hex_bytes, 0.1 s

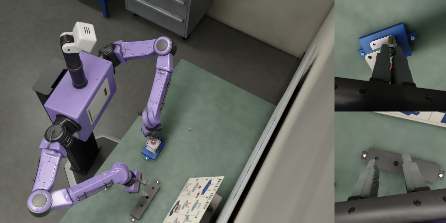R -45 1640 501, 53 85 -7, -13 0 -99, 41. L -21 1674 794, 0 100 0, 88 0 48, 9. Base. Camera 1775, 3 87 49, 100 -4 0

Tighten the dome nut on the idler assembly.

80080080080080080091A800800800800800800BE8800800800
